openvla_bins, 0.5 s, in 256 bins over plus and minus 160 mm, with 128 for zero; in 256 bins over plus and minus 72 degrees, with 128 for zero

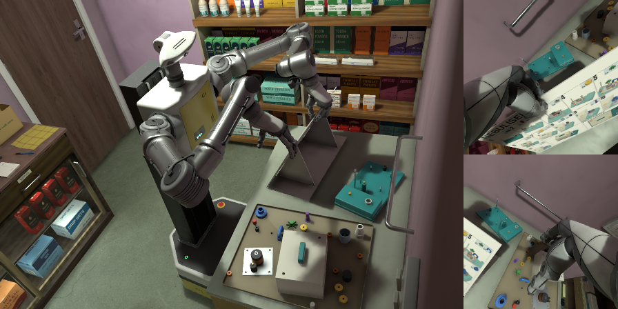R 150 -24 1256, 17 74 65, 87 19 -46, 104, tips 9 -10 133, 25 112 135, 7 113 135, -11 113 131. L 325 -144 1487, -8 64 77, -85 -45 29, 0, tips 17 -42 133, 25 -55 135, 6 -56 134, -11 -47 60. Base. Camera 1168, -18 -74 -65

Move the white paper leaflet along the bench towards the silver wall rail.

128 128 128 128 128 128 255 128 128 128 128 128 128 128 128 128 128 128 128 100 99 122 128 128 128 0 127 128 128 128 128 128 128 128 128 128 128 128 128 128 128
